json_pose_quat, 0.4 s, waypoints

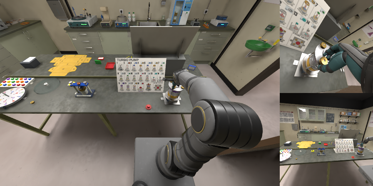R 487 -86 201, 3 -2 -100, 89 -46 4, 33, tips 13 17 105, 20 62 105, 5 62 105. Base. Head 0 50. Camera 16 159 687, 64 0 -77, 0 -100 0
{"arm": {"position": [0.487, -0.086, 0.201], "rotation": [0.015, 0.854, 0.520, 0.010], "gripper": 0.033, "thumb": [0.013, 0.017, 0.105], "index": [0.020, 0.062, 0.105], "middle": [0.005, 0.062, 0.105]}, "base": [0.000, 0.000, 0.000], "head": [0.001, 0.872]}

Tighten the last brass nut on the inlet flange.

{"arm": {"position": [0.488, -0.088, 0.203], "rotation": [0.016, 0.668, 0.744, 0.016]}}
